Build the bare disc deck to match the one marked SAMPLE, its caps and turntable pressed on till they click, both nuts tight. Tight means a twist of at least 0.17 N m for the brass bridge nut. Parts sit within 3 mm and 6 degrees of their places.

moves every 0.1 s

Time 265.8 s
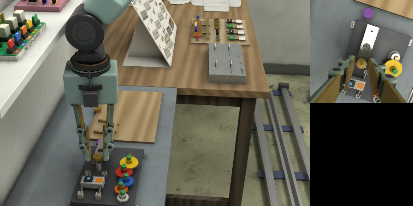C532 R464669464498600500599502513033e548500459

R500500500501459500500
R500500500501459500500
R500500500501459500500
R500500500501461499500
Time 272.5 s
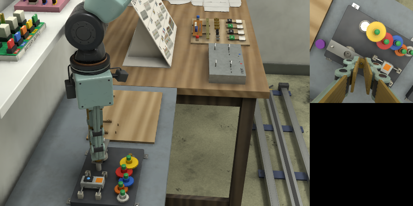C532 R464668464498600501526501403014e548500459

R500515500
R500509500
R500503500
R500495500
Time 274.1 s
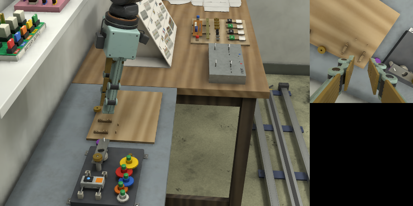C532 R466662513479597493527499404034e561495489

R477510554500499507500
R477510551500500507500
R480510544500500506500
R486511529
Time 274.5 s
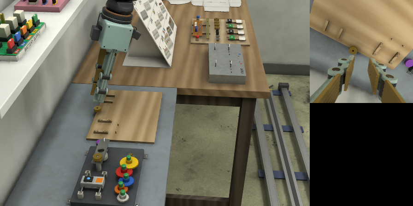C532 R457666535472595490528498404034e556504503

R493513514501500503500
R497516503
R499517501
R499513499501501501500
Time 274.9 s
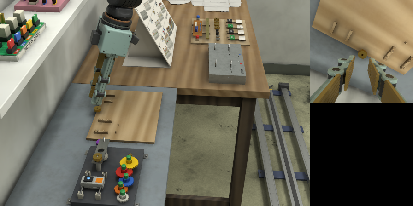C532 R455673539470595490528499404034e553508507

R500507499
R500503499
hold
hold
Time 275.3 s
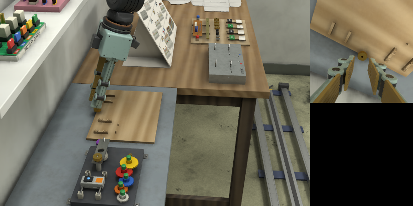C532 R455674539469595491527500404034e552509507

hold
R500502500
R500505500
R500510500
R500512500
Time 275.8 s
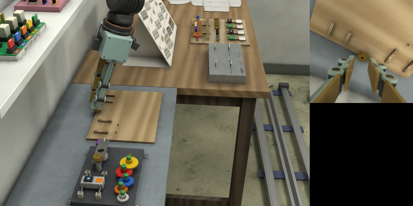C532 R455677539469595491528500404034e551510508

R500510499
R500506499
hold
hold
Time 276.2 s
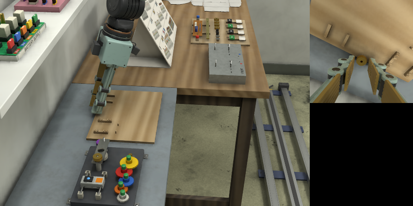C532 R455680539469595491527500404034e549511508

hold
R500500501500500500466
hold
R500500500
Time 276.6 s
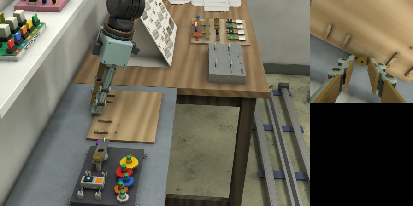C532 R455680539469595491527500404028e549511509

hold
hold
hold
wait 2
R500492500
